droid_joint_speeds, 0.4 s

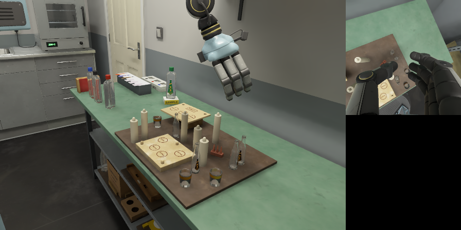R joints 33 51 -17 107 17 0 81, 542 -576 318, 15 -44 -89, -76 -62 18, 28, tips 0 -26 176, 30 24 178, 0 24 178, -30 24 178. Torso joints 852. Base. Camera -188 -834 550, 76 51 -40, 57 -82 2

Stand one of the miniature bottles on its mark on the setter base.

[0.07, 0.20, 0.11, -0.03, 0.01, -0.19, -0.02, 0.81, 0.000, 0.000, 0.000, 0.000, 0.000, 0.000, 0.000, 0.000, 0.000, 0.000, 0.000, 0.000, 0.000, 0.000, 0.000, 0.000]
